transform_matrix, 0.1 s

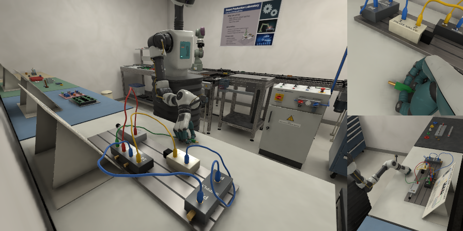R 530 -308 -4, 39 16 -91, 42 -91 2, 4, tips 18 32 106, 19 58 107, 6 44 74, -10 41 66, -21 39 59. Base. Camera 1001 -724 385, -77 52 -38, 56 83 0
matrix: 0.819 0.419 0.391 0.530 0.387 -0.908 0.163 -0.308 0.423 0.017 -0.906 -0.004; gripper: 0.004; thumb: 0.018 0.032 0.106; index: 0.019 0.058 0.107; middle: 0.006 0.044 0.074; ring: -0.010 0.041 0.066; little: -0.021 0.039 0.059
base: 0.000 0.000 0.000

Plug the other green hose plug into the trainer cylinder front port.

matrix: 0.820 0.420 0.389 0.530 0.387 -0.907 0.163 -0.308 0.422 0.017 -0.906 -0.005; gripper: 0.000; thumb: 0.018 0.038 0.103; index: 0.019 0.052 0.104; middle: 0.006 0.044 0.071; ring: -0.010 0.041 0.063; little: -0.020 0.039 0.056
